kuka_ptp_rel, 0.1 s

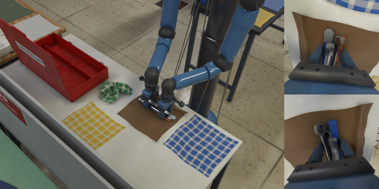R joints -26 4 83 0 -87 -64, 422 -53 15, 0 0 -100, -100 0 0, 56. L joints -24 4 83 0 -87 -66, 422 62 16, 0 0 -100, 100 1 0, 58. Torso joints 828. Base. Camera 1336 678 1305, -52 -45 -72, -68 74 3

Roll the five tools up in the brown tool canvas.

R: PTP_REL {A1 -0.05, A2 -0.09, A3 0.15, A4 -0.01, A5 -0.06, A6 0.04}
R: GRIP(53.5)
L: PTP_REL {A1 -0.02, A2 -0.07, A3 0.06, A4 -0.01, A5 0.03, A6 0.03}
L: GRIP(53.3)
